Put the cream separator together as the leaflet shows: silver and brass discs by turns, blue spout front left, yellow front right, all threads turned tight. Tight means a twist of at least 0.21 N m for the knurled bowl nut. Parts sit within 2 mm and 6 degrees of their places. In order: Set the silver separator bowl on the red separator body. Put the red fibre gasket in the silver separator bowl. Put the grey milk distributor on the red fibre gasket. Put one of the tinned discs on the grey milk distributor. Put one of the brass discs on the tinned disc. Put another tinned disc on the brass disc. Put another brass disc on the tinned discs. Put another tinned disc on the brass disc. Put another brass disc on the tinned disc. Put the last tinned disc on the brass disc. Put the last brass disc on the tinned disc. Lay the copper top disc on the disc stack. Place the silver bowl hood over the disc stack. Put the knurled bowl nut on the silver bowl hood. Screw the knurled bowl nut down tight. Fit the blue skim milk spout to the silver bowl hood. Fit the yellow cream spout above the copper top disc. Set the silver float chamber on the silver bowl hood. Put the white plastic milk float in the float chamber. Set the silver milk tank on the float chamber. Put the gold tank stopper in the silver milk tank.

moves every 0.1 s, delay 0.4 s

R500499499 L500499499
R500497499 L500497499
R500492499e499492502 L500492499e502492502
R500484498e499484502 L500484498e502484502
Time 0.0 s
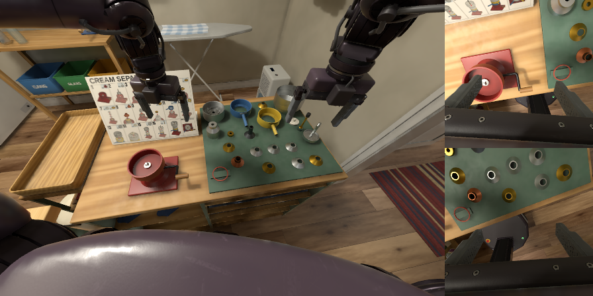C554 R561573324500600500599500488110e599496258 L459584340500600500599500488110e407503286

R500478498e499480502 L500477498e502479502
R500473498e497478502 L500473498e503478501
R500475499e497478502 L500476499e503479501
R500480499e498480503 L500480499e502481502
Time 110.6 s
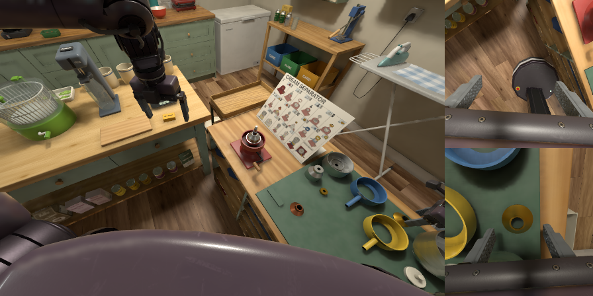C554 R690662280500600500589500546072e630559245 L458584340500600500599500488110e406504286

R499510499
R499506498
R499503499
R498501499
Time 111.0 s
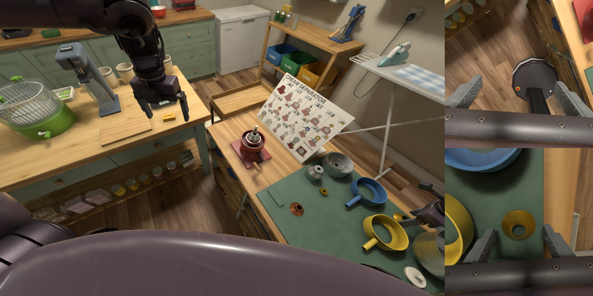C554 R689668281500600500589500546072e629562247 L458584340500600500599500488110e406504286

R498500499
hold
R498499499
R498500499500500500476
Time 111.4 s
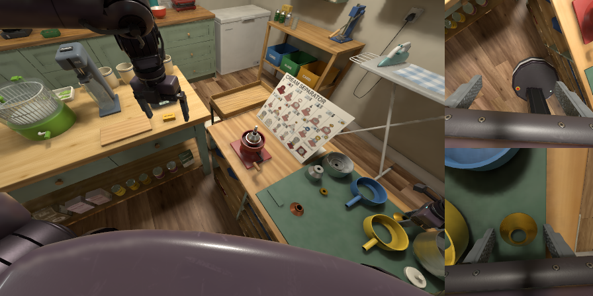C554 R689672281500600500589500546072e629564249 L458584340500600500599500488110e406504286

R499499499
hold
hold
hold
hold
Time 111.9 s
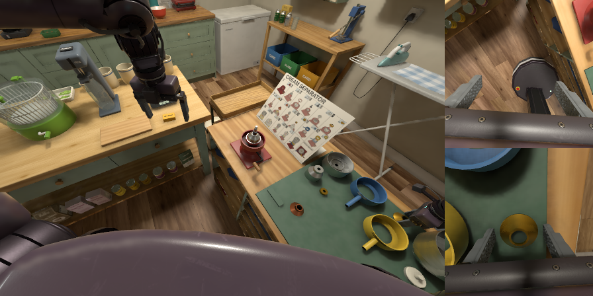C554 R689672281500600500589500546071e629565249 L458584340500600500599500488110e406504286

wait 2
R495488501
R489475504
R477468511
R466468518
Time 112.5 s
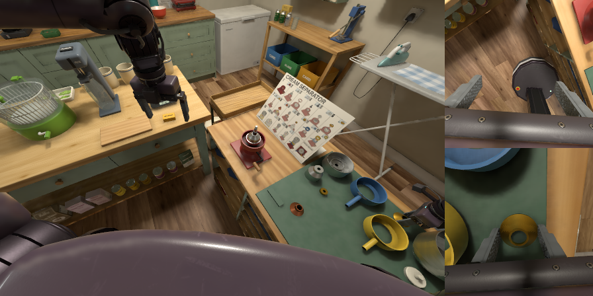C554 R689672281500600500589500546056e628565249 L458584340500600500599500488110e406504286

R459472523
R455478525
R454483526
R453485526
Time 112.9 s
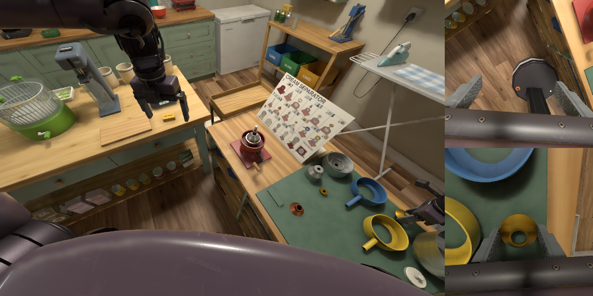C554 R684664283500600500589500546056e631558242 L458584340500600500599500488110e406504286

R453486527
R453486527
R453486527e499495517
R453486526e498494520
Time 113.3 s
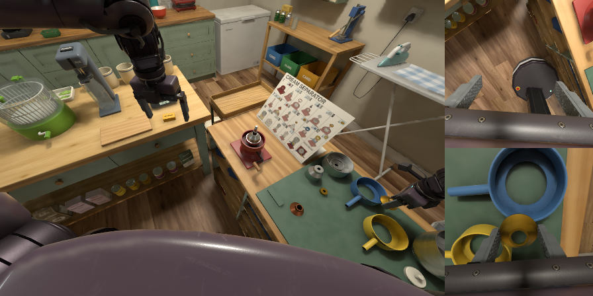C554 R666654295501600500589499546056e632554235 L458584340500600500599500488110e407504286

R453486527e496495524
R453486526500500500490e495497526
R453486526e492495529
R453486526
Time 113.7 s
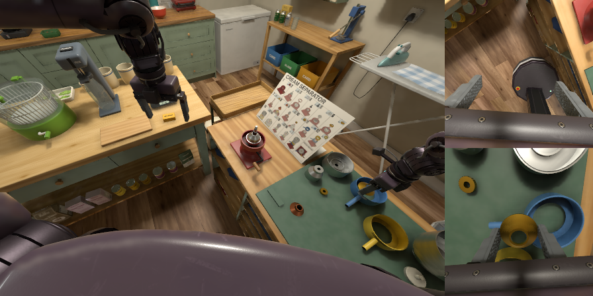C554 R645648307500600500589500546056e632553239 L458584340500600500599500488110e406504286

R453486527e487492536
R453486527e484488538
R453486526e481484538
R453486526e478485538
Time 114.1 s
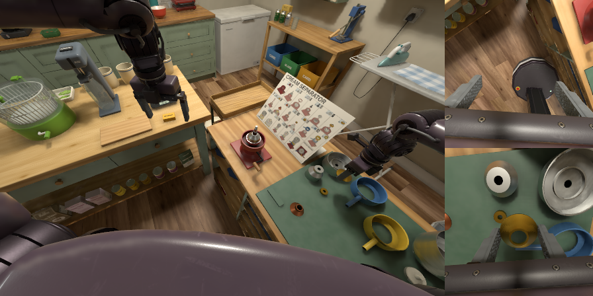C554 R625642319501600500589499546056e630550249 L458584340500600500599500488110e407504286

R453485526e475484537
R454486526e472486536
R454486527e469491536
R454486526e465487534
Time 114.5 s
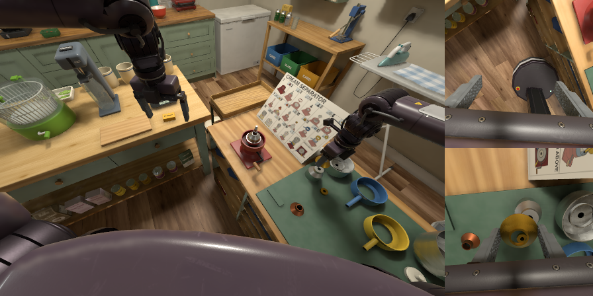C554 R604636331501600500589500546055e624545264 L459584340500600500599500488110e407504286

R454486526e462487532
R454486526e460492530
R453486526e455493529
R454486526e452493526
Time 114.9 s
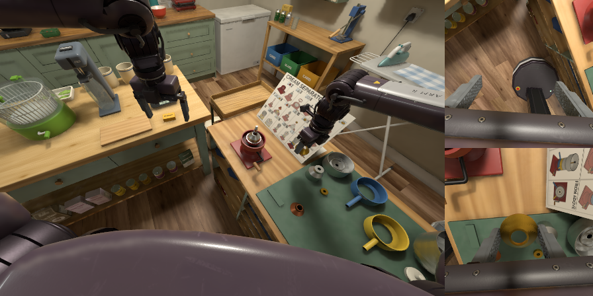C554 R584631344500600500589500546055e612539279 L459584340500600500599500488110e407504286

R454487526e448497524
R456490526e446503521
R463495521e451509517
R472499515e459510512
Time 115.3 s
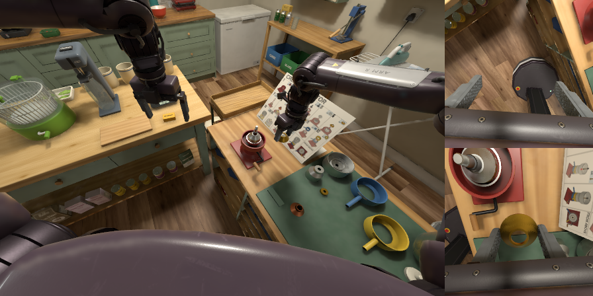C554 R563625356500600500589500546055e595534292 L459584340500600500599500488110e407504285

R486501507e476507506
R497500501
hold
hold
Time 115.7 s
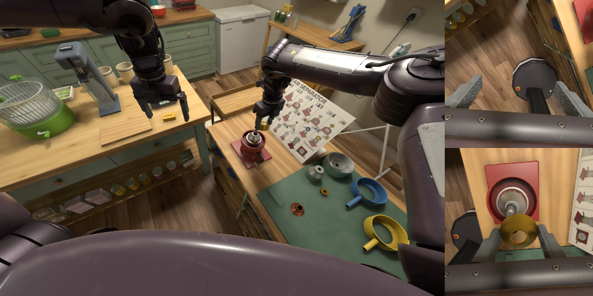C554 R545621367501600500589500546055e574534300 L459584340500600500599500488110e407504285

hold
hold
R501503498
R501508498
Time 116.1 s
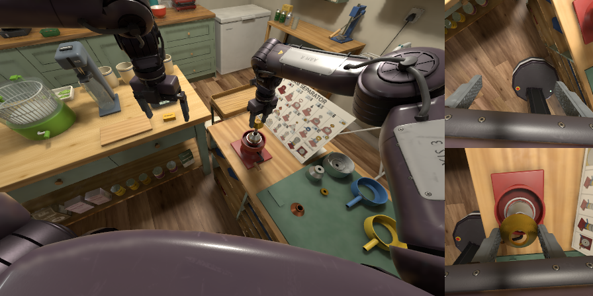C554 R541621370500600500589500546055e569535301 L459584340500600500599500488110e407504285

R502517498
R502524498
R501522498
R500516498
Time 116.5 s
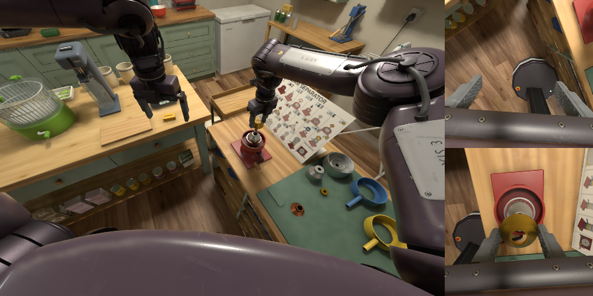C554 R541622370500600500589500546055e569536302 L459584340500600500599500488110e407504285

R500513498
R501512498
R501513498
R501512498
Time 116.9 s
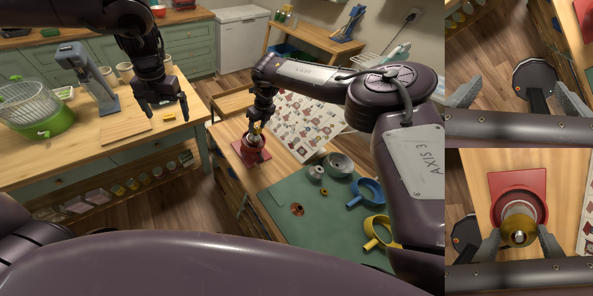C554 R541631370500600500589500546055e569541303 L459584340500600500599500488110e407504285

R501509498
R501506498
R500503498
R500501498
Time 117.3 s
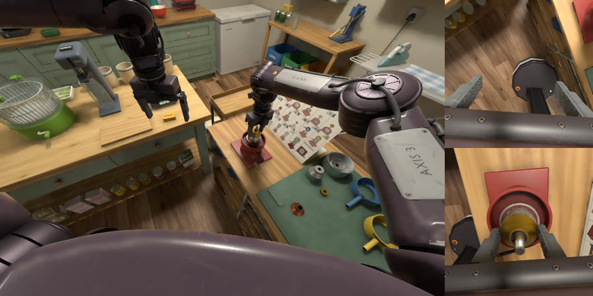C554 R541637370501600500589499546055e568544303 L459584340500600500599500488110e407504285

hold
hold
R501499498500500500511
hold
